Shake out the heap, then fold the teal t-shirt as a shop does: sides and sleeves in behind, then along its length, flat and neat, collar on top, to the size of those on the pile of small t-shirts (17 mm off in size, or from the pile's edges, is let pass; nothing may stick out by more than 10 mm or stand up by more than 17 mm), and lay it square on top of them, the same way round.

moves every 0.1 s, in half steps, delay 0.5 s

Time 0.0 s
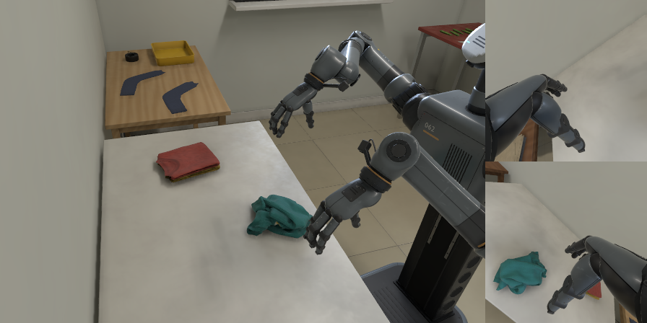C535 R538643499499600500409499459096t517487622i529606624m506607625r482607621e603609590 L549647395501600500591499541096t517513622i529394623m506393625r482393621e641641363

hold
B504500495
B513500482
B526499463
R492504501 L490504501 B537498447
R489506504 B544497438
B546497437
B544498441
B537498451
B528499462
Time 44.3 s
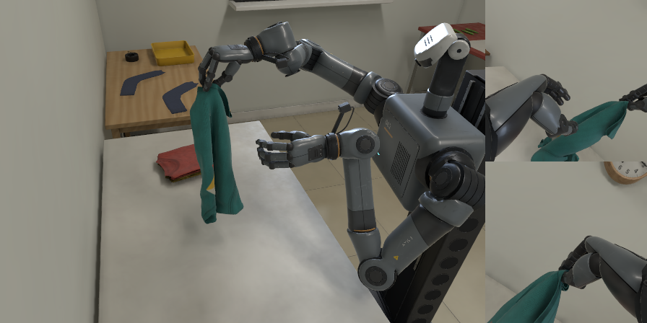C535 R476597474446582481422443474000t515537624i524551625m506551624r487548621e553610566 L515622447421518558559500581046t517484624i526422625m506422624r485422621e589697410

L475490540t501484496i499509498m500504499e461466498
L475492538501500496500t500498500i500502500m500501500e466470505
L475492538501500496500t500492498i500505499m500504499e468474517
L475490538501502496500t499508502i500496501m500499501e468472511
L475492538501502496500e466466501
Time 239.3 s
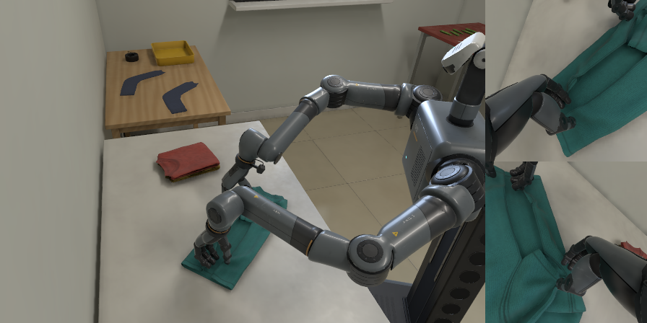C535 R497708491531595505406531484028t517524624i526569624m506569624r485569621e576634547 L484712429532593481580463453028t517475623i526431625m506431624r485431621e567658385

R497494499499500503500 L498494501501500502500
R496488499500500506500e501486504 L497488503504500507500
R496482499499500511500 L496484501506500513500
R497478499498500513500 L498480501509500514500
R502476499497498516500 L500476500510500518500
R505474503497500518500 L503476497511500520500
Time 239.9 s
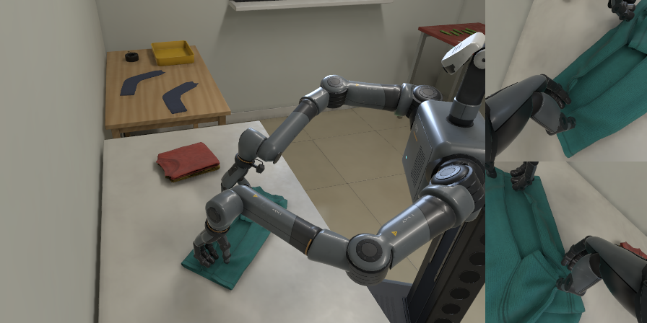C535 R497707491530595505406531484028t517524624i525568624m506569624r485569621e576634547 L484712429532593481580463453028t517476623i526431625m506431624r485431621e567658385

R513474506496500518500 L506476494513500519500
R520476508496500518500 L508478491513500519500
R523480511497500518500 L509482489510500518500
R524484509497500516500 L509486489509500516500
R521490508497500511500 L508490491508500512500
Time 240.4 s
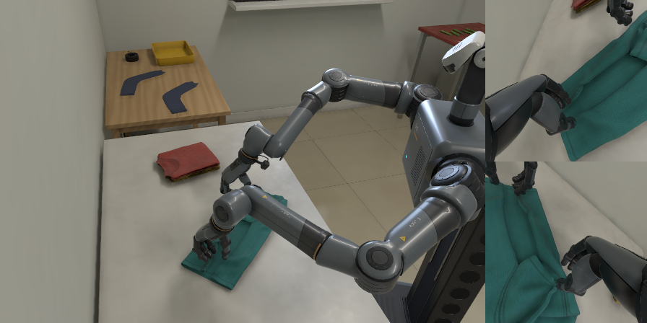C535 R496702491519598504403519483028t517524624i525568624m506569624r485569621e577630551 L483707430519597488584478451028t517476623i526431625m506431624r485431621e571658380

R515494508498500507500e513492521 L506494494504500507500
R508498504 Le507490489
hold
L500498500500500500500
hold
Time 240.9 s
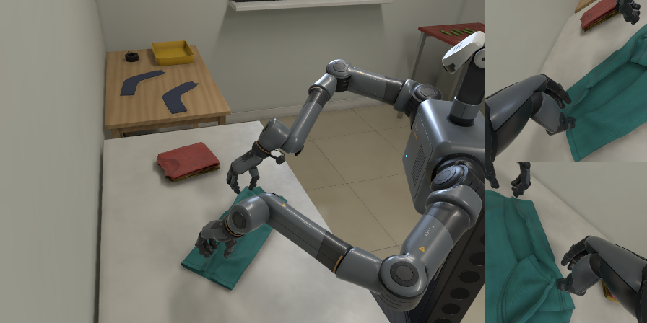C535 R501696493502600500401502483028t517524624i525568624m506569624r485569621e583627563 L484702427502600498586497449028t517476623i526431625m506431624r485431621e580658370

hold
R504500501501496497500
R511500501501492497500
R516500499503488495500
R521500499503484491500 L500500500
R525500498503480491500
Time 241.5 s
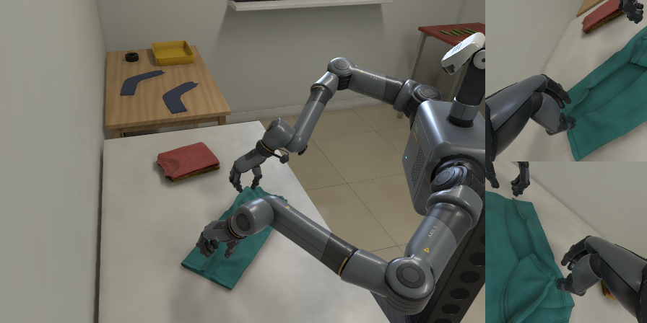C535 R502696494500600500401500483028t517524624i525568624m506569624r485569621e584626565 L485701427500600500586500449028t517476623i526431625m506431624r485431621e582657367

R527502497503478491500
R527504497504476488500
R526506496504476488500
R526506496504476488500e498488494
R524504496504476488500
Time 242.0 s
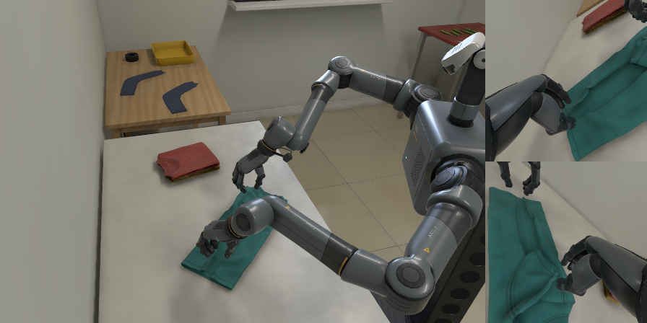C535 R506696494504600502403505474028t517524624i525568624m506569624r485569621e585624566 L485701427500600500586500449028t517476623i526431625m506431624r485431621e582657367

R523504494505476490500
R523508492507478489500
R520508491507478489500
R520508489508476491500
R521510487508476491500
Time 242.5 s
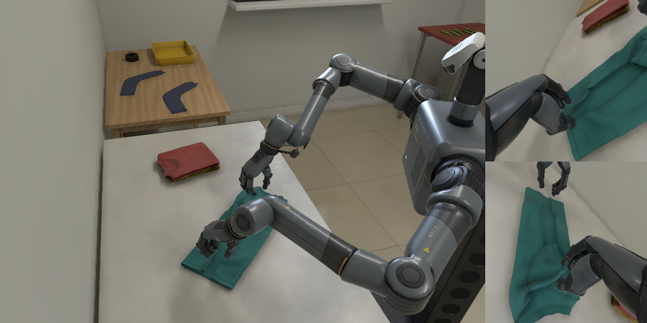C535 R513697493513599508413515454028t517524624i525568624m506569624r485569621e586622567 L485701427500600500586500449028t517476623i526431625m506431624r485431621e582657367

R521512487509476491500
R519514487509476491500
R517516488508478491500
R516518491508478493500
R515522495508478493500
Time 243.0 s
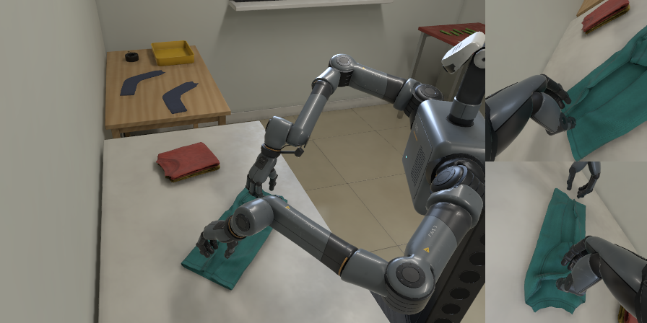C535 R519699491519596518427526437028t517524624i525568624m506569624r485569621e584622564 L485701427500600500586500449028t517476623i526431625m506431624r485431621e582657367

R512526498506484494500
R511528501503490497500
R507524502502494499500e499502496
R506518500502496499500
hold
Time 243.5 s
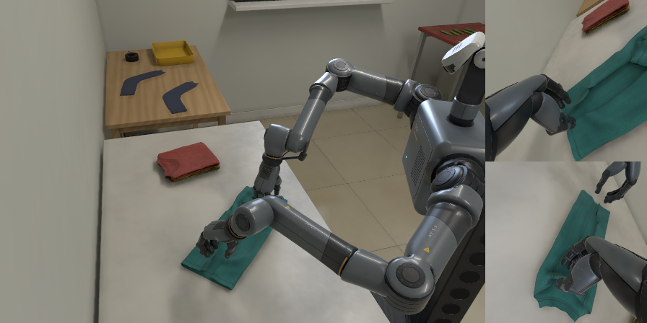C535 R525703488522593531445538425028t517524624i525568624m506569624r485569621e581625559 L485701427500600500586500449028t517476623i526431625m506431624r485431621e582657367

R500504500
Rm500500501
R501500502
hold
hold
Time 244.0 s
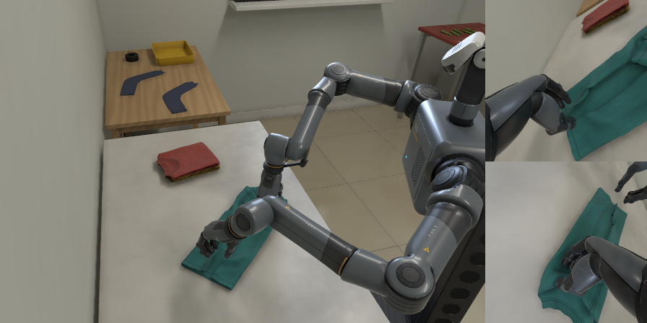C535 R527710488521591536454542422028t517524624i525568624m506569624r485569621e579627556 L485701427500600500586500449028t517476623i526431625m506431624r485431621e582657367

R503500501
R504500505
R506500511
R509502514
R511502515
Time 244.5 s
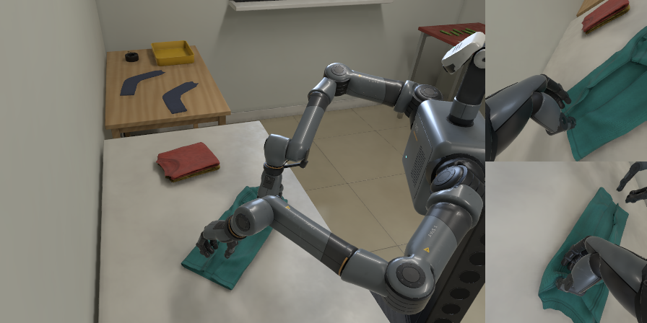C535 R527710488521591536454542422027t517524624i525568624m506568625r485569621e579627556 L485701427500600500586500449028t517476623i526431625m506431624r485431621e582657367

R512500517
R512500517
R513500519
R513500519
R510500518
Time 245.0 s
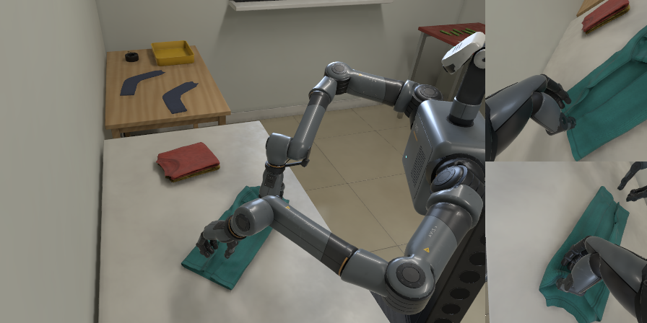C535 R529711491521591536454542422027t517524624i525568624m506568625r485569621e580627558 L485701427500600500586500449028t517476623i526431625m506431624r485431621e582657367

R509502516
R509502514
R507502508
R504504505
hold
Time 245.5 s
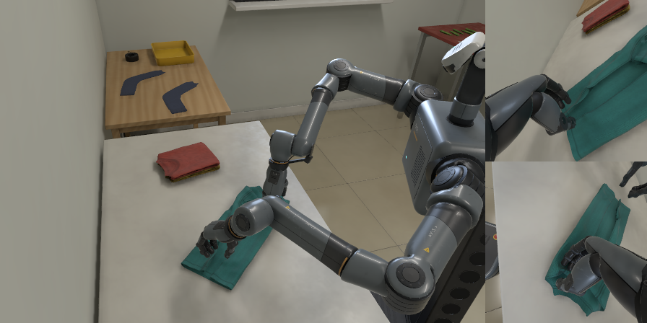C535 R532711496521591536454542422028t517524624i525568624m506569625r485569621e583626563 L485701427500600500586500449028t517476623i526431625m506431624r485431621e582657367

R501500502
hold
hold
R500494500
R500488500
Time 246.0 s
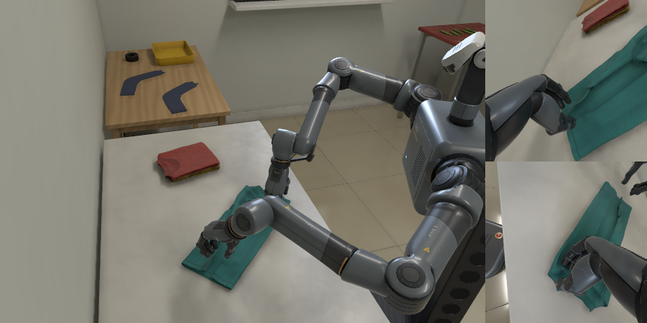C535 R534711498521591536454542422028t517524624i525568624m506569625r485569621e585626566 L485701427500600500586500449028t517476623i526431625m506431624r485431621e582657367

R499480498
R499474498
R493470498496504501500
R487468498491506505500e509484509
R480468503490506508500
R474472504490508508500
R469480502489508506500
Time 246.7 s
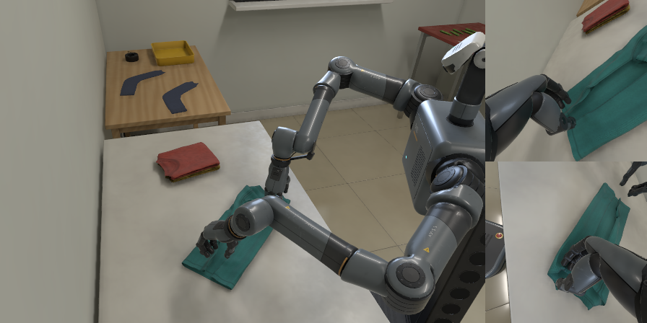C535 R533709498521591536454542422028t517524624i525568624m506569625r485569621e585625567 L485701427500600500586500449028t517476623i526431625m506431624r485431621e582657367

R468488504489508506500
R466494505490508508500
R466496507492506507500
R468496506493506504500
R472498505493506504500
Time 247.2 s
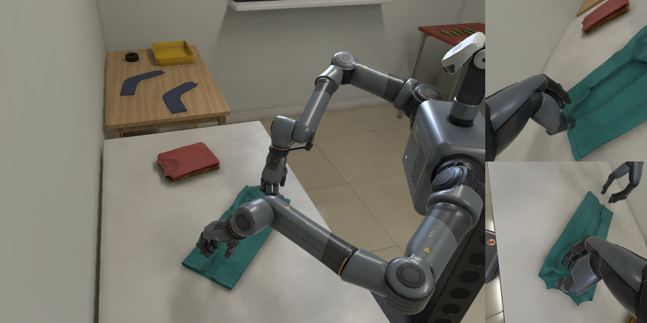C535 R530701498519594530449535421028t517524624i525568624m506569625r485569621e587622569 L485701427500600500586500449028t517476623i526431625m506431624r485431621e582657367

R478500505495504504500
R485500505497502503500
R492498503
hold
hold
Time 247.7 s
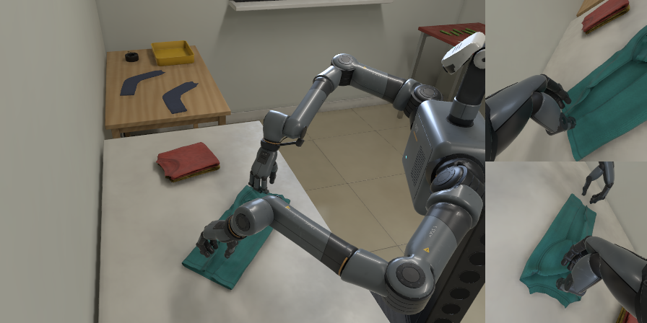C535 R521698499515597520442525422028t517524624i525568624m506569625r485569621e587624570 L485701427500600500586500449028t517476623i526431625m506431624r485431621e582657367

R497494505498502501500 L504494507503498501500
R496488512497506503500 L508486518503496501500
R496480518497508503500e513484513 L510478530503492501500
R493474523495510504500 L515472544503490501500
R490470527493514504500 L519468551503488501500
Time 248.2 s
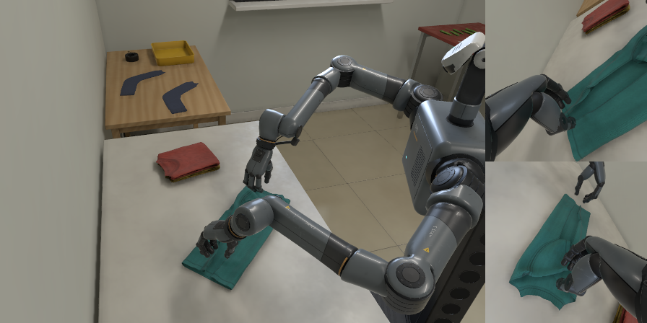C535 R516698500513598516439521423028t517524624i525568624m506569625r485569621e587625570 L485701427500600500586500449028t517476623i526431625m506431624r485431621e582657367

R489470531493516504500 L521466558503486501500
R488470534493516504500 L523466562504484501500
R486472534493516504500 L523470562504486501500
R486476534493516504500 L525474561503486501500
R488482534493516504500 L523478564503486501500
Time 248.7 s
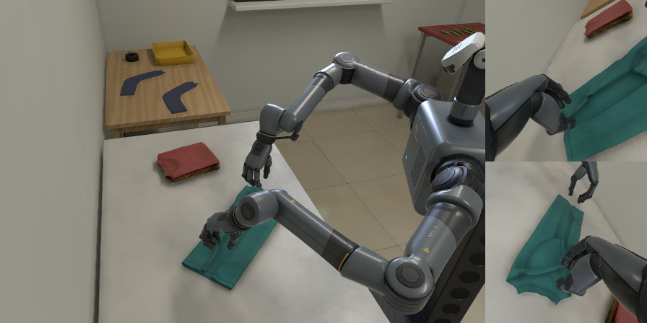C535 R515694504512599513435517426028t517524624i525568624m506569625r485569621e590623573 L487697433499600502589502454028t517476623i526431625m506431624r485431621e581657368

R489486535493516504500 L523480562504484501500
R489486535493516504500 L523482564504484501500
R489486535491518505500 L524484566505484503500
R487488536491518505500e520492515 L523484564505484503500
R487488536493518504500 L526484565504484501500
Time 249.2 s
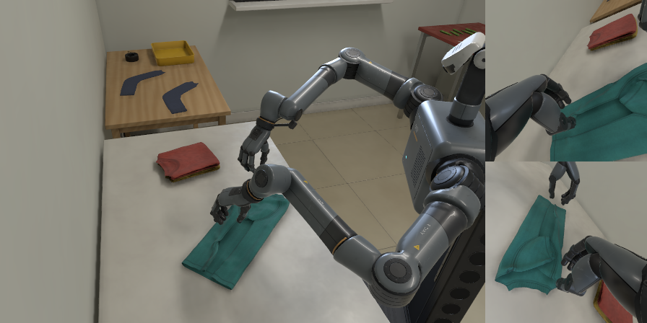C535 R511686512508600504423509436028t517524624i525568624m506569625r485569621e596621579 L493688450497600505594504467028t517476623i526431625m506431624r485431621e577659373

R487488536494518506500 L527486567504484501500
R487492536492516507500 L525488568504484501500
R487494538491516505500 L525490568503486501500
R488496534493516504500 L523494562503486501500e479500551
R490498528495514504500 L519496551503488501500
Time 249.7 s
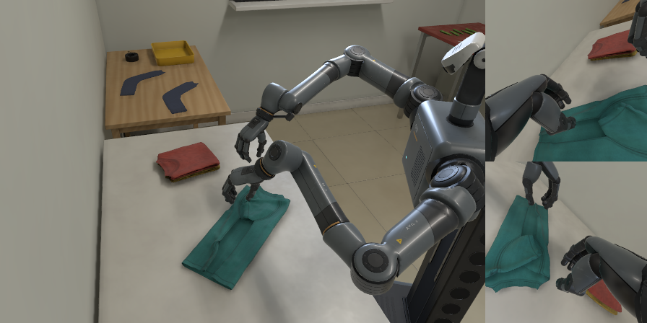C535 R508683521505600496415502448028t517524624i525568624m506569625r485569621e601620584 L499684466495600508598506481028t517476623i526431625m506431624r485431621e570662383

R494500519497510503500 L515498537503492501500
R494500515497506503500 L511500526503494501500
L507500515
R499498503500502500500
hold
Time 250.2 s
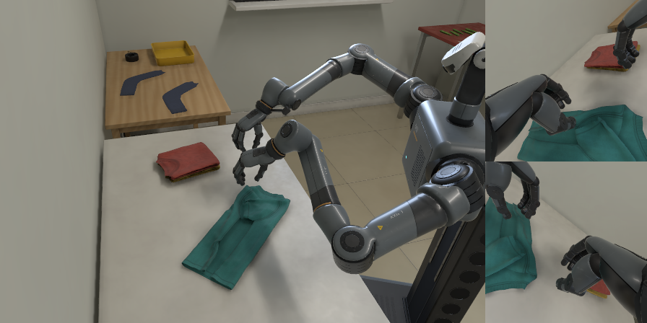C535 R504680532498599488407493464028t517524624i525568624m506569625r485569621e606620588 L506680486492599511600508498028t517476623i526431625m506431624r485431621e563664399

hold
hold
B500500495
B500500485
B500500473
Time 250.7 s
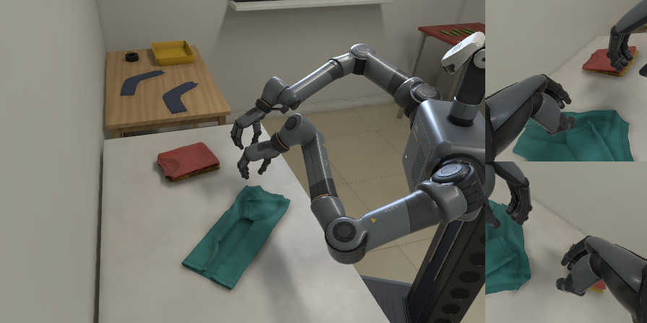C535 R502680535495599486405491470028t517524624i525568624m506569625r485569621e607620589 L508680493491599512600509503028t517476623i526431625m506431624r485431621e561665405

R501500504 L501498504 B500500462
R504500505 B500500454
B500500446
L501500502 B500500440
R500500500 B500500434
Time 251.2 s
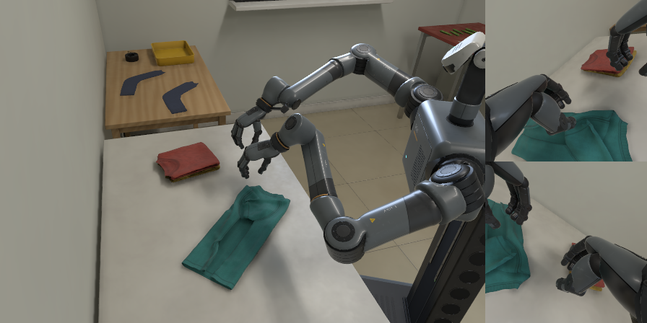C535 R503680536495599486405491471028t517524624i525568624m506569625r485569621e609620589 L508680494491599512600509502028t517476623i526431625m506431624r485431621e560665406

R501500502 B500500428
B500500424
B500500422
R502498499 B500500421
B500500421
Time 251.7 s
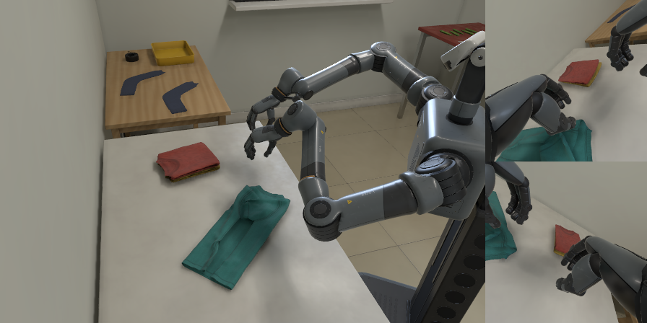C535 R516680562493599487401491487028t517524624i525568624m506569625r485569621e632620596 L514680519493599513599509485028t517476623i526431625m506431624r485431621e550665425

B500500423
B500500427
B500500431
B500500438
R499500498 B500500445
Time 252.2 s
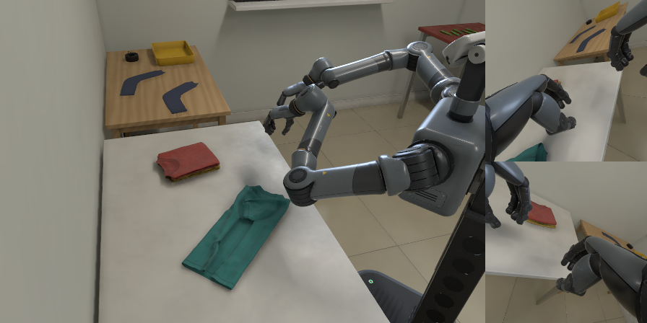C535 R547680598490599489402491515028t517524624i525568624m506569625r485569621e669620599 L533680557497599515591509458028t517476623i526431625m506431624r485431621e541665458

B500500453
R497500499 B500500462
B500500472
R497500499 L497500499 B500500482
L497500497 B500500492
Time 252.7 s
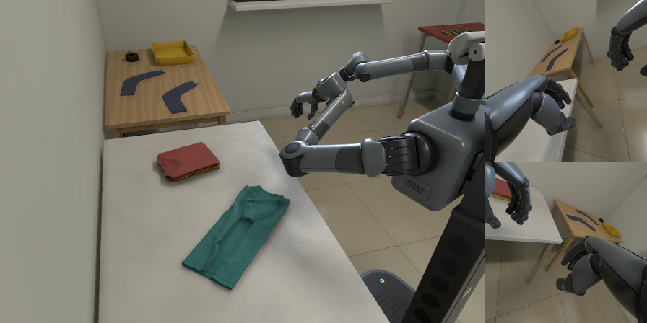C535 R590680626487599493411491544028t517524624i525568624m506569625r485569621e703620591 L565680591502599515574509433028t517476623i526431625m506431624r485431621e542665491

R495500497 L497500497 B504500499
B513500501
R499500503 B524500501
B534500500
R498506507 B542500500
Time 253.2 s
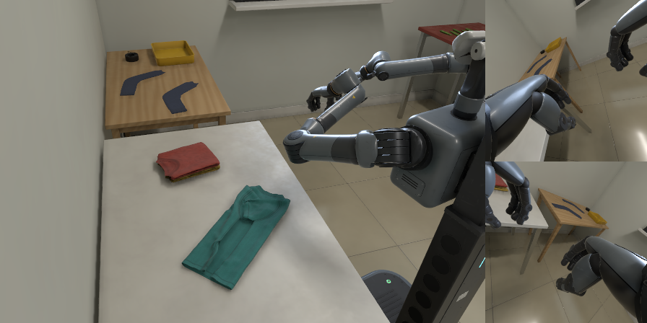C535 R611680633486599495417491556028t517524624i525568624m506569625r485569621e718620584 L582680603503599515564509424028t517476623i526431625m506431624r485431621e545665506

B550500500
B556500500
B561500500
B562500500
B564500500
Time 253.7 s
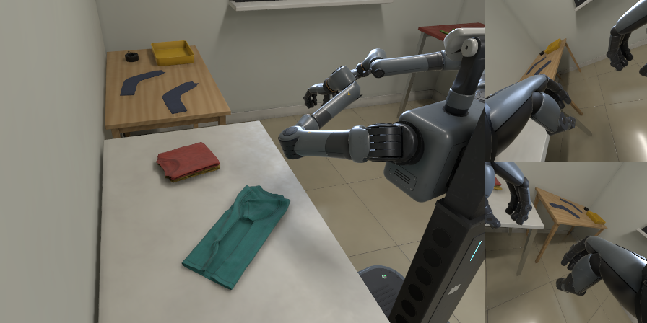C535 R607680641486599495417491556028t517524624i525568624m506569625r485569621e714620593 L578680611503599515564509424028t517476623i526431625m506431624r485431621e541665515

B562500499
B560500499
B555500500
B549500500
B541500500
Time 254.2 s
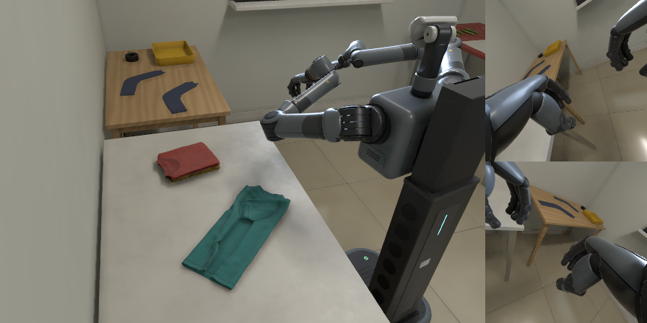C535 R592680670486599495417491556028t517524624i525568624m506569625r485569621e700620621 L563680639504599515564509424028t517476623i526431625m506431624r485431621e526665543

B532500500
B522500500
B511500500
B503500501
B500500505
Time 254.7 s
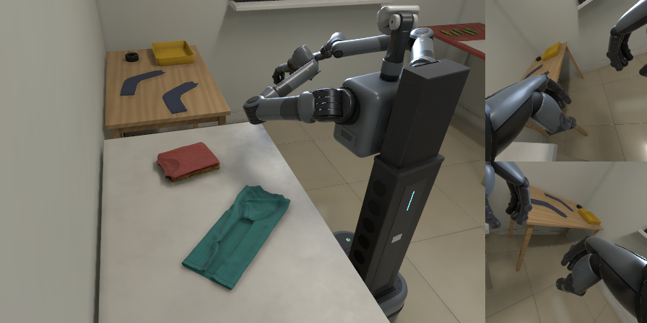C535 R578681698486599495417491556028t517524624i525568624m506569625r485569621e685620649 L548680667504599514564509424028t517476623i526431625m506431624r485431621e512665571

B499500512
B499500519
B500500526
R497500499 L497500499 B501500531
B500500536
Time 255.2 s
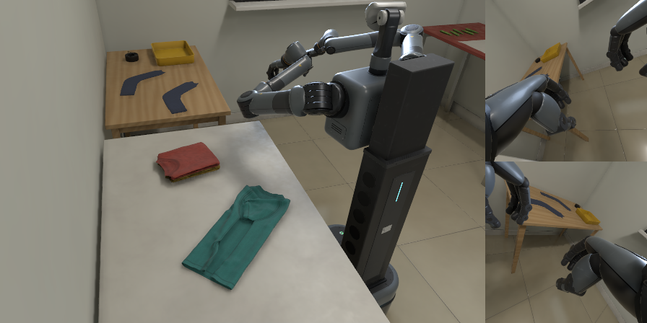C535 R573680708486599495417491556028t517524624i525568624m506569625r485569621e680621658 L544680677504599514564509424028t517476623i526431625m506431624r485431621e507665580

R497498499 L497500499 B500500540
B500500545
B500500551
L499500498500498500500 B500500556
R499500498500498500500 B500500560
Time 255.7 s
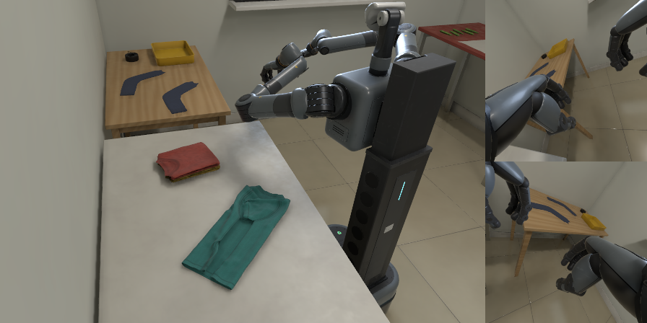C535 R561680703486599494413491549028t517524624i525568624m506569625r485569621e672621662 L534680670502599515570509429028t517476623i526431625m506431624r485431621e505665571

B500500564
B500500568
L499498498 B500500572
R497500499 B500500574
B500500577
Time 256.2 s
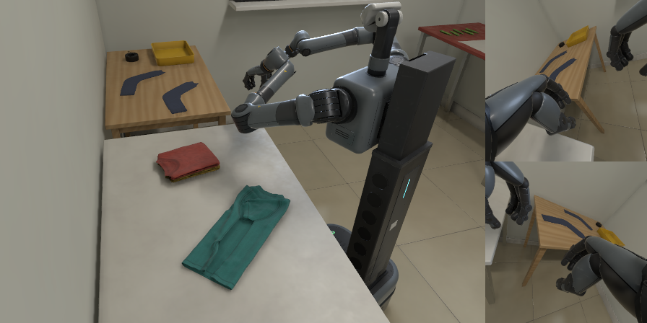C535 R533680690488599491406491533028t517524624i525568624m506569625r485569621e649620670 L512680652500599515582509443028t517476623i526431625m506431624r485431621e502665550

B500500580
B500500582
B500500583
B500500584
B500500585
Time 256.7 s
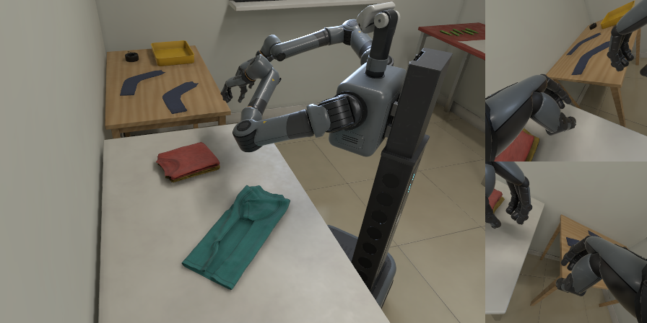C535 R498680662490599488401491506028t517524624i525568624m506569625r485569621e616621673 L488680620496599514594509467028t517476623i526431625m506431624r485431621e505665519

B500500584
B500500584
B500500584
B500500582
B500500581
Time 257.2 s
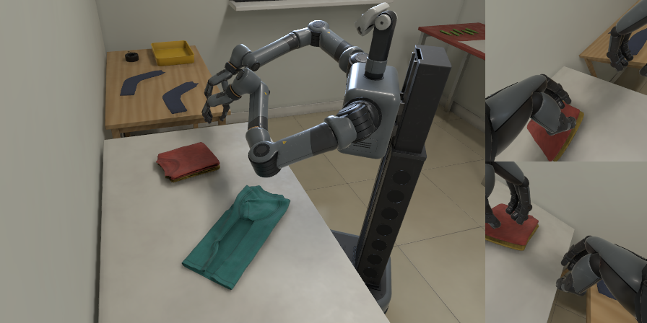C535 R471680623494599486403491478028t517524624i525568624m506569625r485569621e576621665 L473680580492599513599509494028t517476623i526431625m506431624r485431621e519665484

B500500579
B500500576
L500500500 B500500573
B500500570
B500500566
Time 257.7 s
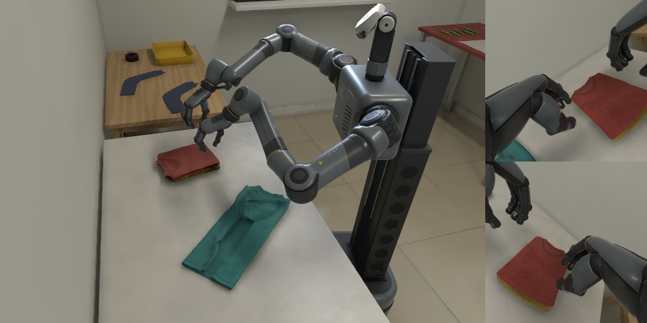C535 R453680566499599485416491446028t517524624i525568624m506569625r485569621e541621645 L470680527488599509595509529028t517476623i526431625m506431624r485431621e543665455

B500500561
R501498502 B500500557
B500500552
B500500548
R501500502 L501500502 B500500542
